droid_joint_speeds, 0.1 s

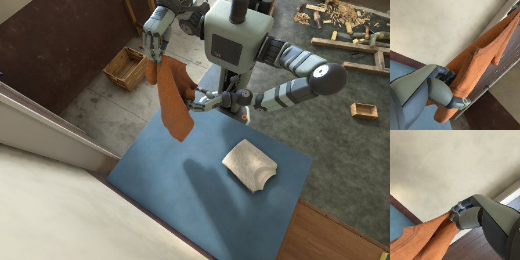R joints 168 17 69 92 69 -12 -12, 478 -51 1361, 47 8 -88, 88 0 47, 0, tips 13 42 100, 19 48 106, 4 48 106, -11 41 102. L joints 136 36 17 141 -54 26 -4, 415 3 1131, -1 -100 -1, -100 1 0, 51, tips 13 -8 105, 18 -71 105, 3 -71 105, -10 -72 102. Torso joints 710. Base. Camera 737 241 1748, -30 -23 -93, -52 85 -5

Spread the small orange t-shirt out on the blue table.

[0.00, 0.00, 0.00, 0.00, 0.00, 0.00, 0.00, 1.00, 0.000, 0.000, 0.000, 0.000, 0.000, 0.000, 0.000, 0.000, 0.000, 0.000, 0.000, 0.000, 0.00, 0.00, 0.00, 0.00, 0.00, 0.00, 0.00, 0.35, 0.000, 0.000, 0.000, 0.000, 0.000, 0.000, 0.000, -0.010, 0.000, 0.000, 0.000, 0.000, 0.000, 0.000, 0.000, 0.00]
